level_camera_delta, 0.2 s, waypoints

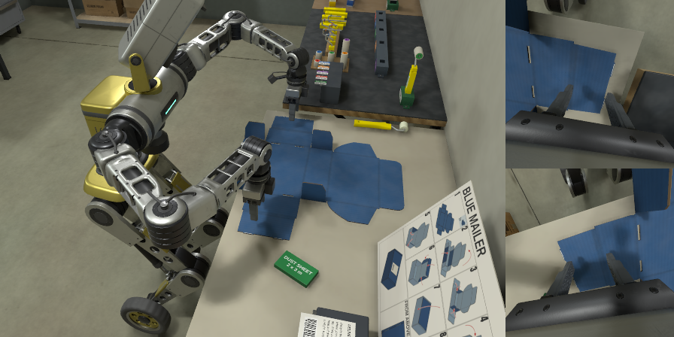R 5 824 766, 1 100 4, 28 -4 96, 60. L 141 825 1234, -1 100 -4, 29 4 96, 60. Base. Camera 1658, -1 66 75, 100 1 0

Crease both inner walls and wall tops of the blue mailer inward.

R506506496500499500540 L499505498500499500540 B500500500
